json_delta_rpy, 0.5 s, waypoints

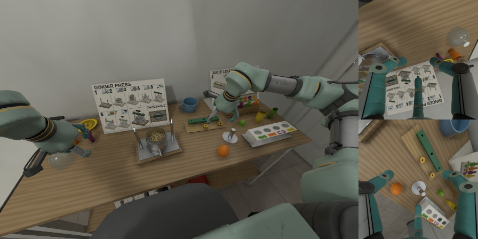R 479 -332 206, 33 -8 -94, 31 -93 19, 112, tips 0 -64 146, 55 32 147, -56 32 146. L 439 250 231, 37 3 -93, -16 99 -3, 56, tips 0 36 147, 31 -18 146, -31 -18 147. Base. Head -16 43. Camera 105 -24 593, 70 -20 -69, -27 -96 0

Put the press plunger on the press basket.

{"right": {"position": {"x": -15.1, "y": -123.3, "z": -95.0}, "rotation": {"roll": 5.4, "pitch": 19.6, "yaw": -28.1}, "index": {"index_x": 0.3, "index_y": 0.3, "index_z": -0.1}, "middle": {"middle_x": 0.0, "middle_y": 0.1, "middle_z": -0.1}}, "left": {"position": {"x": 0.4, "y": -0.4, "z": -0.1}, "index": {"index_x": 0.0, "index_y": -0.4, "index_z": 0.5}, "middle": {"middle_x": -0.3, "middle_y": -0.2, "middle_z": 0.1}}, "base": {"forward": 0.0, "left": -0.1, "turn_left": 0.0}, "head": {"pan": -0.1, "tilt": 0.0}}
